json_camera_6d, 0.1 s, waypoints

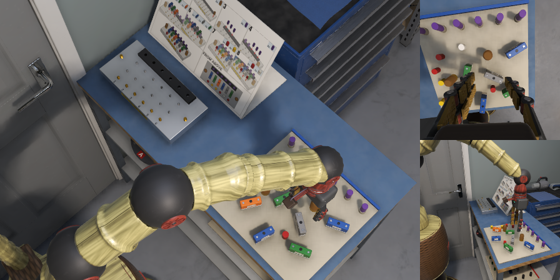R 249 165 1581, 2 40 92, 62 72 -33, 62. Camera 1658, -3 -40 -92
{"arm": {"position": [0.249, 0.165, 1.581], "rotation": [0.787, -0.571, 0.234, 0.617, 0.716, -0.328], "gripper": 0.062}}

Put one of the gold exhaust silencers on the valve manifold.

{"arm": {"position": [0.263, 0.161, 1.602], "rotation": [0.796, -0.563, 0.222, 0.605, 0.724, -0.332], "gripper": 0.039}}
